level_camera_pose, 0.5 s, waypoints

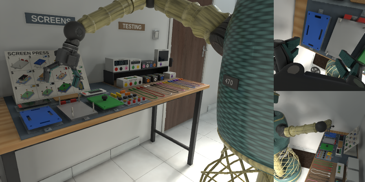R -321 199 730, -25 94 -22, 71 33 62, 112. Base. Camera 349, 1 29 96, 100 -3 0
R420550432475594478571533562112 B500500500

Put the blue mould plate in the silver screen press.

R406559435469591474569541559112
